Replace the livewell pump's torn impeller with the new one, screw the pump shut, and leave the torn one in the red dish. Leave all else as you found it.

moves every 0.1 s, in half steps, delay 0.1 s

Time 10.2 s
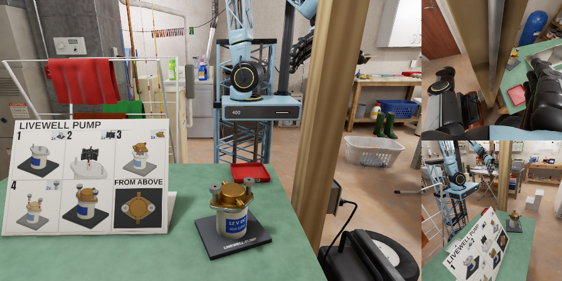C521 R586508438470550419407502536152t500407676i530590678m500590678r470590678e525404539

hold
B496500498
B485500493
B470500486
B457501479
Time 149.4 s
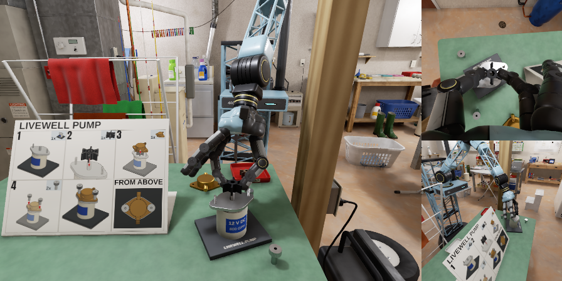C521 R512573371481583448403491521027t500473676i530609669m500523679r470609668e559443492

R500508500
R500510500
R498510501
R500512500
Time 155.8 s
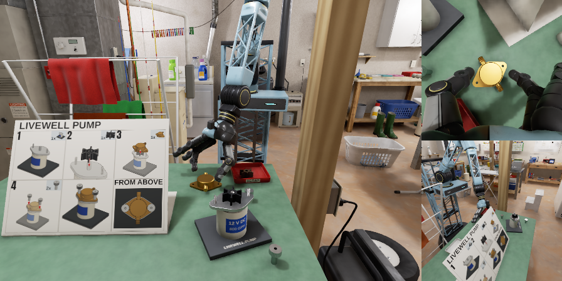C521 R495596427463582457418492557075t500450676i530625657m500548678r470625657e547435500

hold
hold
hold
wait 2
R499500498
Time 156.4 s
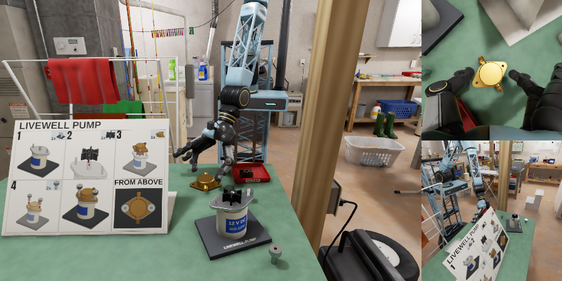C521 R495596427463582457418493557075t500450676i530625657m500548678r470625657e547434500

hold
hold
hold
R500512500500498500500t500501500m500499500
R500526500500496500500t500505499i500498502m500493499r500498502
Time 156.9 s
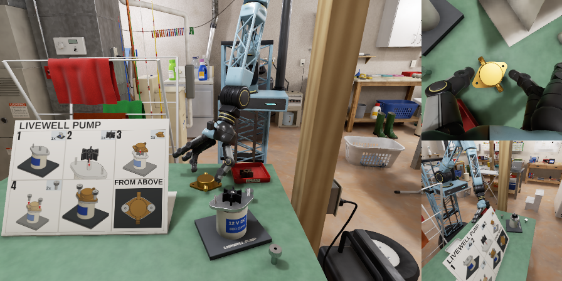C521 R495596427463582457418493557075t500450676i530625657m500548678r470625657e547435500

R498534501t500501500i500500499m500499500r500501500
R498530501499496498500t500504500i500499500m500495500r500499500e476518481
R500518500t500500501i500501499m500501500r500500499e484512488
Rt500500499m500501500r500501499e491506496
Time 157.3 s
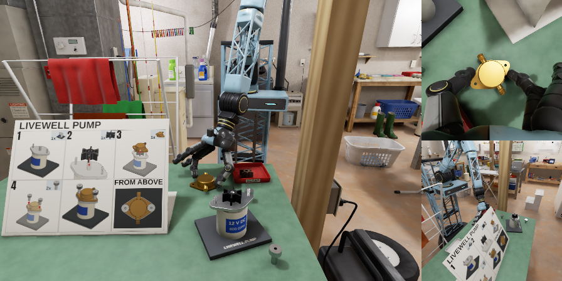C521 R495602427464582456416493554068t500453676i530623657m500544678r470623659e543438496

Rt500499500r500505496
Rt500502500m500498500r500504496
Rt500506500m500494500
Rt500509500m500491500
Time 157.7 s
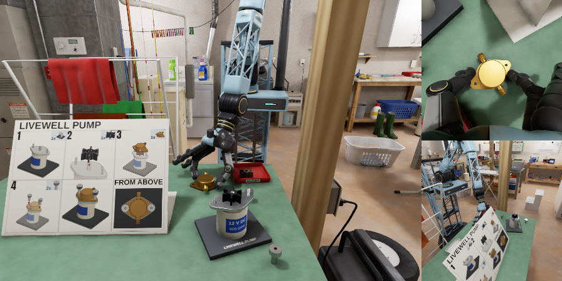C521 R495603427465582456416493554065t500454676i530625657m500543678r470624657e542438496

Rt500511500m500490500
Rt500504499i500499501m500494499r500499501
R500500500t500507498i500493506m500487497r500495504
Rt500513497m500478494r500493506
